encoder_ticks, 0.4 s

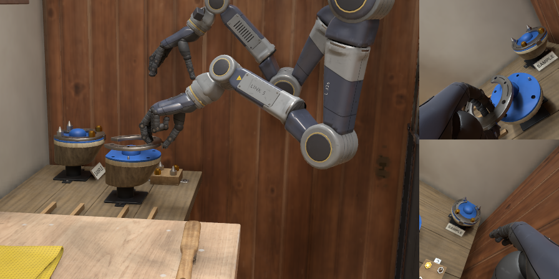R joints 16 39 -16 99 11 -97 7, 563 -217 297, 4 4 -100, 100 -2 4, 96, tips 15 -12 123, 21 106 124, 4 106 125, -13 107 122, -28 104 102. L joints -25 12 -5 98 -28 -68 37, 522 53 165, 24 2 -97, -97 -9 -24, 23, tips 16 -33 124, 23 -71 125, 7 -71 125, -10 -43 56, -22 -42 51. Torso joints 716. Base. Camera 142 1397 501, 18 -96 -23, -98 -19 2
2233,2492,1867,3174,2173,946,2130,96,15,-12,123,21,106,124,4,106,125,-13,107,122,-28,104,102,1769,2190,1986,3159,1731,1276,2464,23,16,-33,124,23,-71,125,7,-71,125,-10,-43,56,-22,-42,51,716,0,0,2048

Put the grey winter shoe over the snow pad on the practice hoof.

2233,2491,1867,3177,2174,945,2130,96,15,-12,123,21,106,124,4,106,125,-13,107,122,-28,104,102,1723,2255,1960,3047,1683,1287,2557,8,19,-65,109,21,-52,119,6,-53,118,-10,-44,56,-21,-41,51,716,0,0,2048
